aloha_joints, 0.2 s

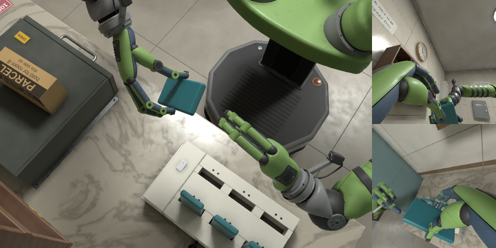R joints 24 34 46 82 2 52 23, 651 -63 378, -40 76 -51, 90 23 -36, 63, tips 13 23 147, 24 101 144, 6 101 144. L joints 27 46 34 84 78 76 -97, 670 78 408, -19 -98 -11, -43 19 -88, 37, tips 15 -15 146, 23 -68 144, 6 -67 144. Torso joints 498. Camera 928 158 1024, -30 -22 -93, -60 80 1
[0.465, 0.808, 0.599, 1.464, 1.361, 1.326, -1.689, 0.32, 0.015, -0.015, 0.146, 0.023, -0.068, 0.144, 0.006, -0.067, 0.144, 0.426, 0.590, 0.802, 1.438, 0.043, 0.906, 0.403, 0.54, 0.013, 0.023, 0.147, 0.024, 0.101, 0.144, 0.006, 0.101, 0.144, 0.498]

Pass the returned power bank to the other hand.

[0.504, 0.786, 0.612, 1.504, 1.350, 1.332, -1.928, 0.32, 0.015, -0.014, 0.146, 0.024, -0.068, 0.144, 0.006, -0.067, 0.144, 0.331, 0.530, 0.679, 1.463, -0.007, 0.842, 0.638, 0.41, 0.014, 0.036, 0.147, 0.023, 0.094, 0.144, 0.006, 0.094, 0.144, 0.498]
